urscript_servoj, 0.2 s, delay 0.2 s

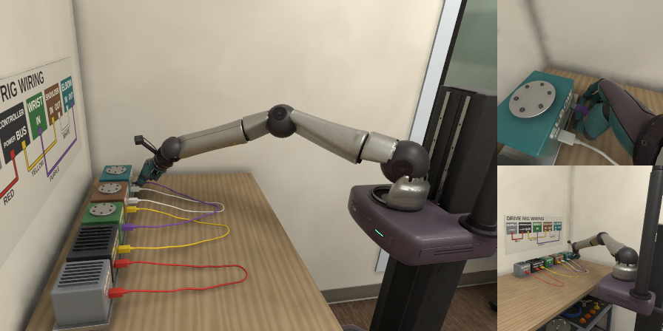R joints 42 82 40 36 92 -39 -67, 749 -453 854, 54 0 -84, -3 -100 -1, 4, tips 17 33 107, 18 59 109, 7 44 64, -10 41 58, -21 38 54. Torso joints 681. Base. Camera 651 678 1380, -24 -90 -37, -97 23 7
servoj([0.7403, 1.4387, 0.7001, 0.6354, 1.6004, -0.6723, -1.1640])
rq_move(245)
set_thumb([0.017, 0.033, 0.107])
set_index([0.018, 0.059, 0.109])
set_middle([0.007, 0.044, 0.064])
set_ring([-0.010, 0.041, 0.058])
set_little([-0.021, 0.038, 0.054])
set_torso([0.681])
set_base([0.000, 0.000, 0.0000])

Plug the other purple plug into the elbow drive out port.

servoj([0.7194, 1.4602, 0.7156, 0.5857, 1.6164, -0.6776, -1.2016])
rq_move(255)
set_thumb([0.021, 0.056, 0.091])
set_index([0.024, 0.035, 0.091])
set_ring([-0.010, 0.041, 0.057])
set_little([-0.020, 0.038, 0.054])
set_base([0.000, 0.000, -0.0006])
